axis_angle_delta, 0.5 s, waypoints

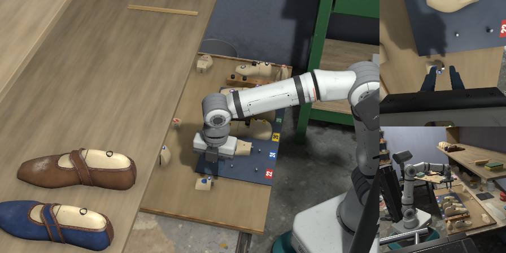R 252 439 73, 0 0 -100, -67 -74 0, 28. Base. Camera -676 995 1293, 64 -33 -70, -46 -89 0

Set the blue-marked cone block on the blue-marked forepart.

position: -0.4 1.1 -0.5; rotation: 0.04 0.00 1.00 3.0
